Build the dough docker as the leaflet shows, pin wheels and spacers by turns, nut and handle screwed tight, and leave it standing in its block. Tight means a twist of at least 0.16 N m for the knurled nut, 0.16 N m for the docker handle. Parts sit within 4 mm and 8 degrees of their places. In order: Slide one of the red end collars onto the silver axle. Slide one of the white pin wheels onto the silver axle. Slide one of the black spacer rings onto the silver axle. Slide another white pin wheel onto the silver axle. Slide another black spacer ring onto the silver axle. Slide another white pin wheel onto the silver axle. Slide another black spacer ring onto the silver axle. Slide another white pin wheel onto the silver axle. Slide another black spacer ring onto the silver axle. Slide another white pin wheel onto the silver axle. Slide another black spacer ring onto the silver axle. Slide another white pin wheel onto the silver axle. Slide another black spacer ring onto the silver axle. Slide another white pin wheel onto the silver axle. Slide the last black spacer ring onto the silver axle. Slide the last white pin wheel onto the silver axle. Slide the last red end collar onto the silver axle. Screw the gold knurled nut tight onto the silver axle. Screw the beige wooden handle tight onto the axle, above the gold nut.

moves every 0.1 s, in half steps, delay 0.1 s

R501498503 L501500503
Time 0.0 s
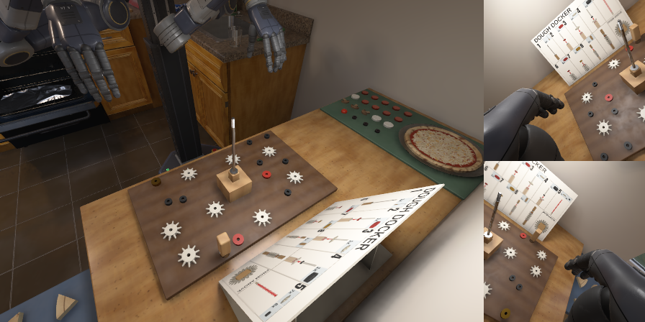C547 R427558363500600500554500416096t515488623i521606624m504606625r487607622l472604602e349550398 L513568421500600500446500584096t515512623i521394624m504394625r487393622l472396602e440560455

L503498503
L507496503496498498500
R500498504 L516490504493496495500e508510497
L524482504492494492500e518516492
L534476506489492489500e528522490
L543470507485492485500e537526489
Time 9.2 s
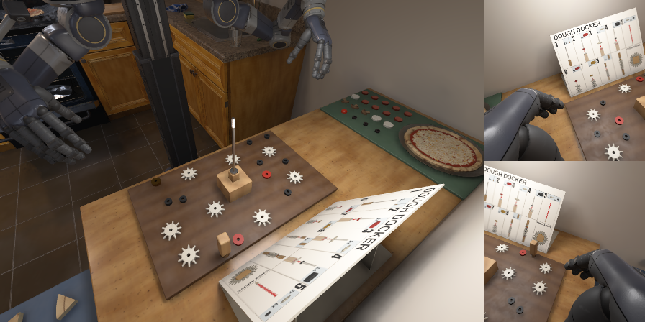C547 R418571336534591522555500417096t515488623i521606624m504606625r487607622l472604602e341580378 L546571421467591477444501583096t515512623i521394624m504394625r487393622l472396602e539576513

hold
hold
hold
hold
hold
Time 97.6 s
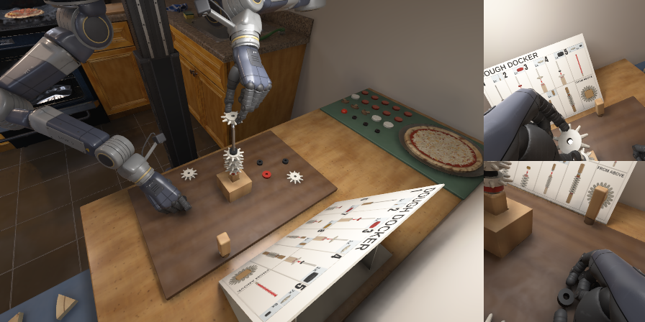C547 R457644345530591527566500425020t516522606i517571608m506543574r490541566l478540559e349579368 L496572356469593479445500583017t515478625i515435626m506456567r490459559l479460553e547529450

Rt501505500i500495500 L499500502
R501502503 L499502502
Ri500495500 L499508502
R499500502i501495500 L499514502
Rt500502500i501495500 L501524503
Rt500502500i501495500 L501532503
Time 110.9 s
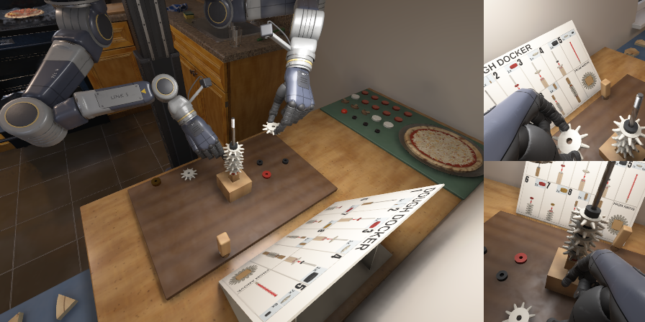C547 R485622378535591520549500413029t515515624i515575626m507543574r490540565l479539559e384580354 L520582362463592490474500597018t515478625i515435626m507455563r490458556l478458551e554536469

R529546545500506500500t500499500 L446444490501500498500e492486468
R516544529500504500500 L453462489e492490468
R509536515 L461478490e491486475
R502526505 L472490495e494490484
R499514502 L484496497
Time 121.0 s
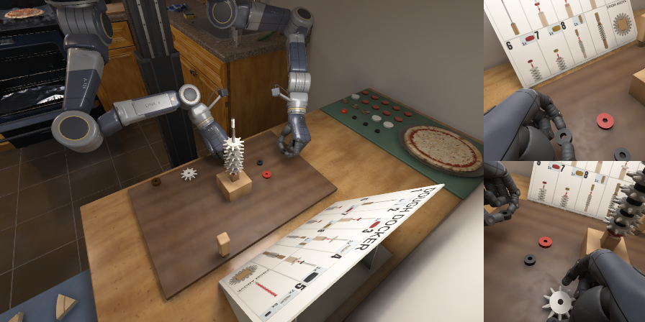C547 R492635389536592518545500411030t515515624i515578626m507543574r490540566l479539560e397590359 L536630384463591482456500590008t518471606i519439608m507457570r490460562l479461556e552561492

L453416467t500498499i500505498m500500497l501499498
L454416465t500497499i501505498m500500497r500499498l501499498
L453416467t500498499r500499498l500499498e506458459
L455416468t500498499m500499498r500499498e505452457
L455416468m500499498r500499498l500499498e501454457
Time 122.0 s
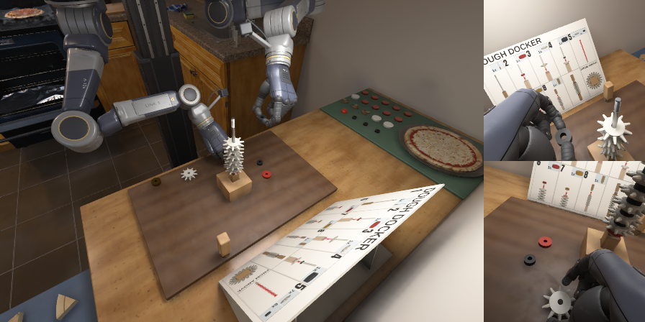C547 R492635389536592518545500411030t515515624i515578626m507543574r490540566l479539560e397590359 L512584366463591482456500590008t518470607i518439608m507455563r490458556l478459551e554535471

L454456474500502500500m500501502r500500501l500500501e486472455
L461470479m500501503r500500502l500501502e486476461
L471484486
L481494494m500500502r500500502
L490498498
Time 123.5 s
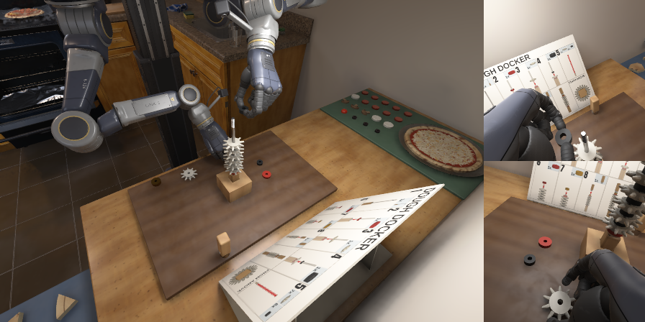C547 R492635389536591518545500411030t515515624i515578626m507543574r490540566l479539560e397590359 L501574359463591482457500590008t518471606i518439608m507456566r490458559l478460553e550529459

R498504499500504500500 L481500494
R499508497500504500500 L474500489
R499510497500504500500 L471502487
R498510499 L478504491
R497508501 L488506497
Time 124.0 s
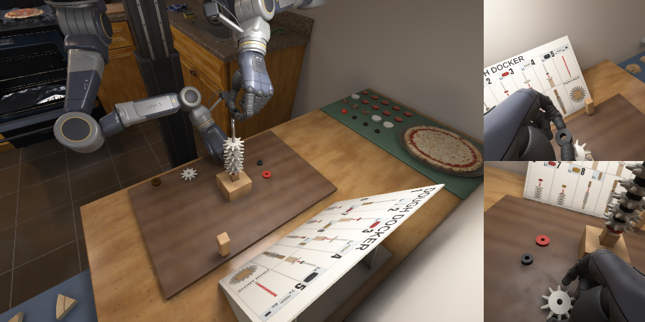C547 R492637388537592517542500409030t515515624i515578626m507543574r490540566l479539560e397591360 L496574356463591482457500590008t518471606i518439608m507456566r490458559l478460553e549528454

R497508501 L495508502
R499508502 L497510503e499498497
L499508502e497496497
R497502501 L499504502e499502497
R497502501 L497502501
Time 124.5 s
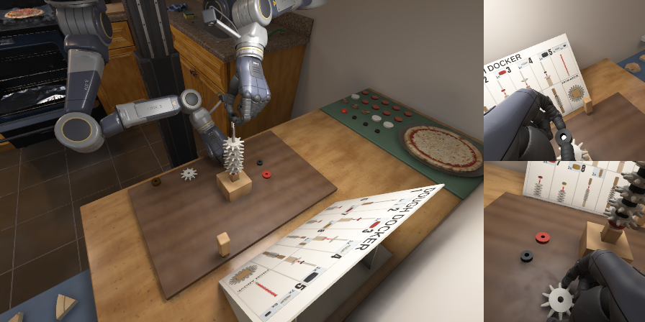C547 R492640388537591517542500409030t515515624i515578626m507543574r490540566l479539560e396592361 L494577356463591482457500590008t518471606i518439608m507456566r490458559l478460553e548528453

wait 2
L499498502
Rt500505500i500496500
R500500500i500495500 L499500502
R500502500t500505500i500495500 L499502502
R499500502498502499500t500505500i500495500 L499506502
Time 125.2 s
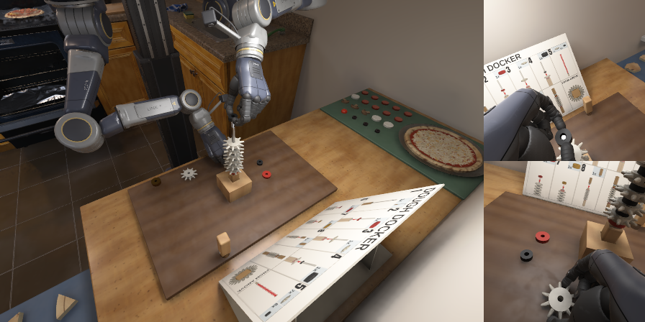C547 R492640388537591517542500409026t515518625i515575626m507543574r490540566l479539560e396592361 L494577356463591482457500590008t518471606i518439608m507456566r490458559l478460553e548529453

Ri500494500 L497508501
R500500500t500505500i500494500 L497514501
Rt500505500i500494500 L499518502
Rt500506500i500494500 L499522502
R497498501t499507499i500493499 L499528502
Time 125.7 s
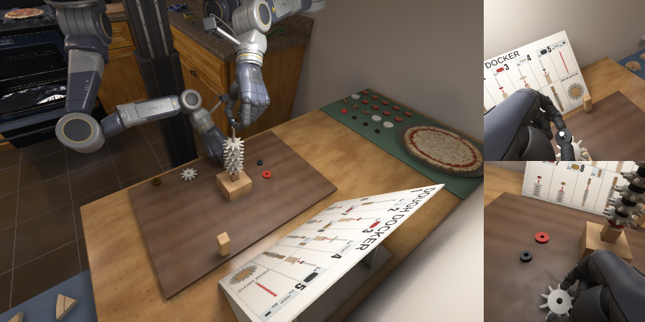C547 R492640388537591516541500409021t515520625i515569626m507543574r490540566l479539560e396593361 L494580356463591482457500590008t518471606i518439608m507456566r490458559l478460553e549531453

Rt500508499i501492499 L497530501
Ri500496499 L497530501t500499499l501500501e500508496
R499496502i501493499r500500499 L497526503e500508496
R499488502t500511498i501489497m500500498r500500497l500500498 L498524504r500501500
R499474502t501514497i502485496m500500497l500500497e504488491 L499520502
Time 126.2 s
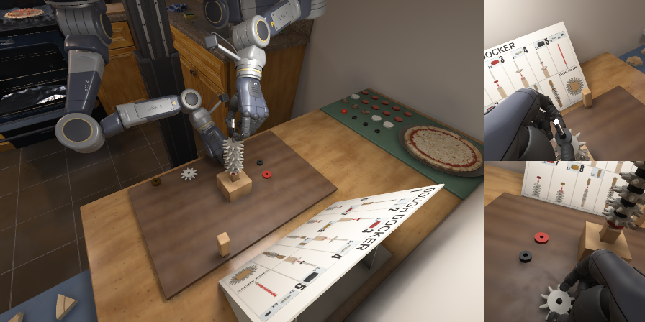C547 R492639388537592516541500409018t515522625i515567626m507543574r490540566l479539560e396593361 L494588356463591482457500590008t518471606i518439608m507456566r490458559l479460554e549534452

R499462502m500500497r500500497e507484488 L499516502
R499454502t501511498i502489498m500500497r500500497l501500497e507486488 L499512502
R499452502t500508498i501492498m500500497r500500497e509486489 L497508501
R499462502m500500497r500500497l500500498e507488490 L497504501
R499474502m500500497r500501498l500501498 L499502502
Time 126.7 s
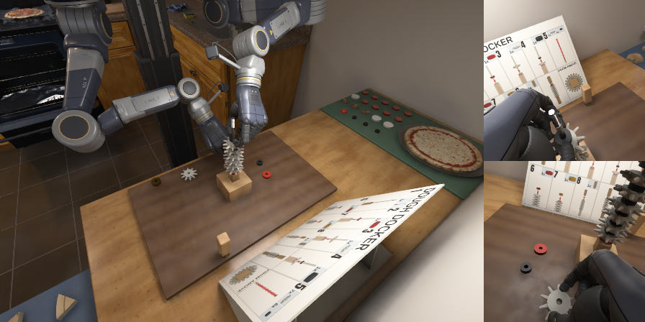C547 R492629388537591516541500409017t515523625i515566626m507544569r490540561l479539556e398589359 L494593356463591482457500590008t518471606i518439608m507456566r490459559l479460554e549537452

hold
R499496502
hold
hold
R491490496 L497500501i500502499
R481480488500498500500 L497502501t501500500i500501500
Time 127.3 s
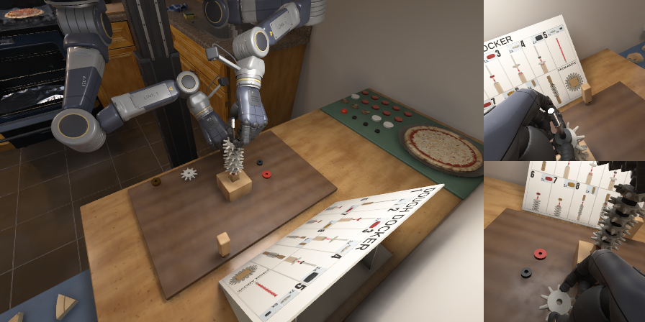C547 R492626388537592516541500409017t515522625i515566626m507544566r491541559l479540554e399588358 L494593356463591482457500590008t518471606i518439608m507456566r490459559l479460554e549537452

R469468476500496500500 Lt500502500i500498500
R457454469500496500500e446468479 L499498502t500503500i500497500
R447440460500494500500e433456478 L504496506t499504500i500496499
R441434455499494502500e421452482 L511496509t499506501i499491500m500500502r500500502l500500501
R439432454499494502500t501510498r499501500e417450491 L524494515t499503500m500501505l500500502
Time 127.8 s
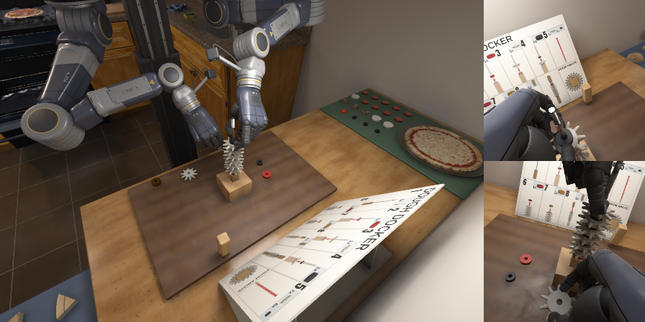C547 R483615380536591517544500410017t515522625i515566626m507544566r491541559l479540554e387581354 L495594356463591482457500590013t518474606i518436608m507456566r490459559l479460554e550537452

R443430454499494502500t501509498e419448496 L537492525500498500500m500500505l500500503
R458428452499494502500t501508499 L548496540m500500505r500500502l500500502
R475428450499494502500 L552506552500496500500r500500502l500500502e515498567
R499426447499494502500 L551516565500494500500r500500502e515504578
R519424445499494502500 L547524574500494500500m500500501r500500502l500500501e510508585
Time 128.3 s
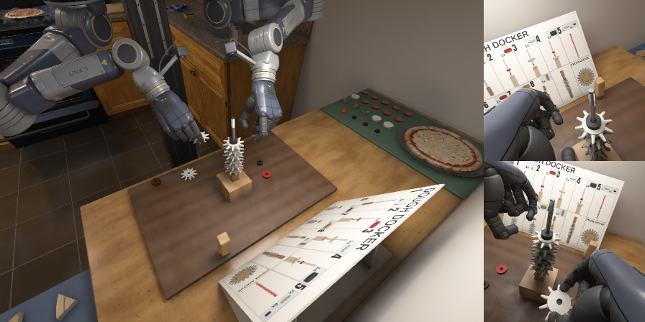C547 R470598368534592519549500413017t515522625i515566626m507544566r490541559l479540554e368568352 L504593363464591482456500590020t517477606i517429608m507456572r490459562l478460557e553537465

R532424446500494500500i501493498 L544532580500494500500r500500502e504510588
R537424448500494500500 L541534583502492501500l501501501
R538430456500496500500 L538532584500492500500r500501501
R539440469500496500500e545456486 L537534581500492500500r500501501
R539456486 L534530573500492500500l500500501
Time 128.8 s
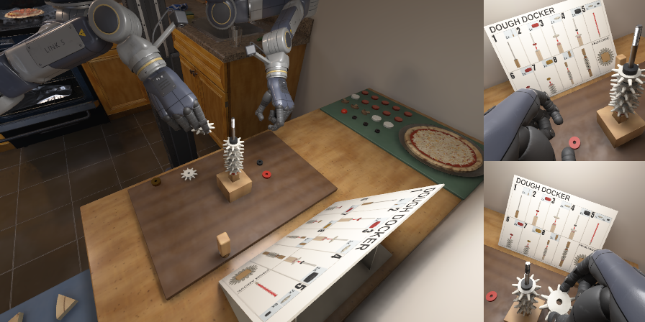C547 R478575352532593521554500416017t515522625i515566626m507544566r490542559l479540554e374555348 L518602386465591479449501586020t517477606i517429608m507456574r490459565l479460559e554540491

R534472497498498499500 L528524562500494500500l500500501
R524488506 L520518545
R514494508 L512510529502498501500e489490521
R507498505 L505504513e496492509
Le500496496
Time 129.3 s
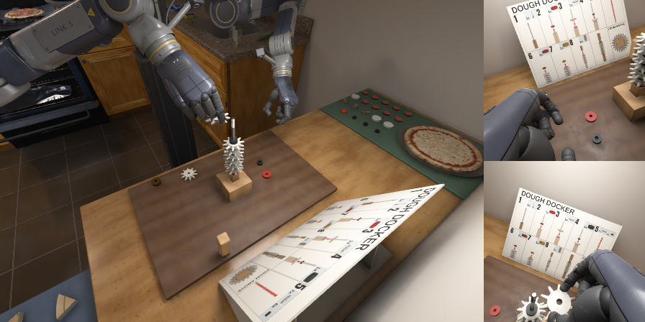C547 R487568351531593521556500417017t515522625i515566626m507544566r490542559l479540554e383549346 L526608401466591477445500583020t517477606i517429608m507456574r490460566l478461560e549542508

hold
hold
R504500506
R511500511
R520500515
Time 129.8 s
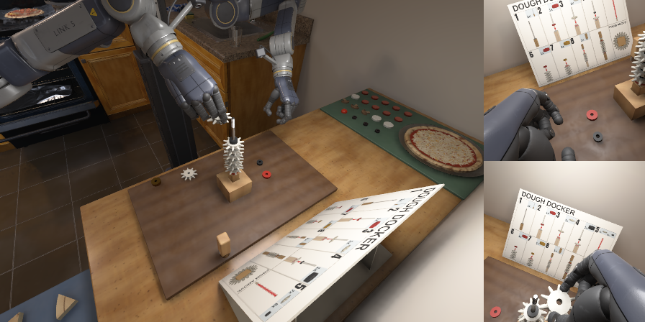C547 R487568351531593521555500417017t515522625i515566626m507544566r490542559l479540554e384549345 L526608401466591477445500583020t517477606i517429608m507456574r490460566l478461560e548541508

R525500517
R525502517e527486498
R520504515e524488499
R511504511e517500501
R500506504
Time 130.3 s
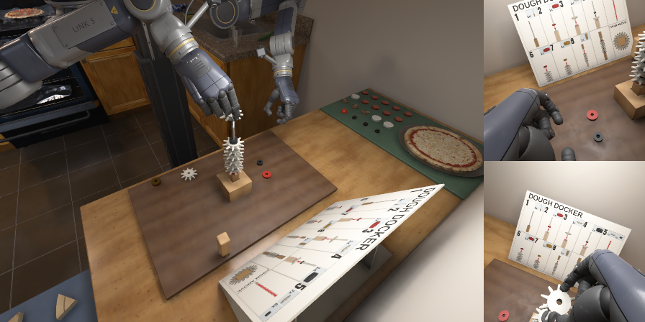C547 R494569355531593521555500417017t515522625i515566626m507544566r490542559l479540554e391547345 L526608401466591477445500583020t517477606i517429608m507456574r490460566l478461560e548541508

R497508501
R497508501
R497506501 L497500501
R497504501
R497502501
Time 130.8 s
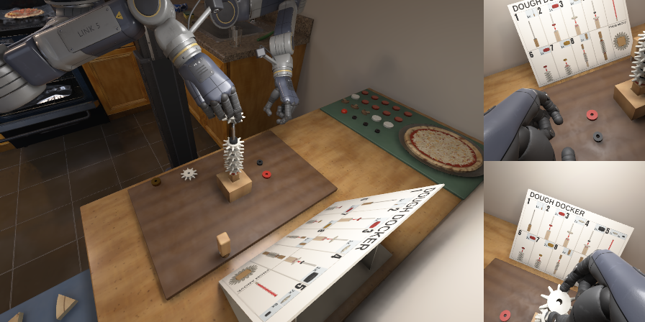C547 R495571355531593521555500417017t515522625i515566626m507544566r490542559l479540554e391548345 L526608401466591477445500583020t517477606i517429608m507456574r490460566l478461560e548541508

hold
hold
R497502501 L493508495501498498500
R497504501 L490520487501494498500
R497512501 L483536478500488500500
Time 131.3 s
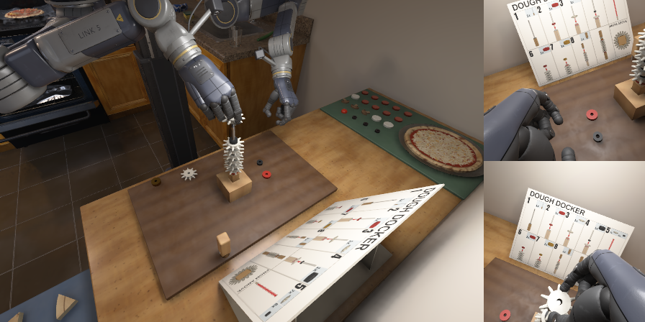C547 R495572355531593521555500417017t515522625i515566626m507544566r490542559l479540554e391549345 L526609400466591477444500583020t517477606i517429608m507456574r490460566l478461560e549543508

R499520502 L477550468500482500500
R499528502 L472562460500478500500
R497536501 L469572454498478499500e489614439
R496536500 L472574460499480497500e482600445
R497534501 L476568470501484498500e478582456
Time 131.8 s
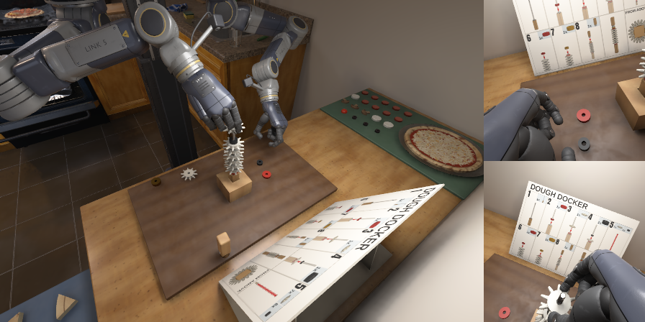C547 R495579356531593521555500417017t515522625i515566626m507544566r490542559l479540554e390553345 L520624390470591472431500573020t517477606i517429608m507456574r490460566l478461560e549569496

R497526501 L484558482500490500500e477560473
R497520503 L491548490498494499500e481540488
R498512504 L497532497
R499506502 L497518501
L499508502
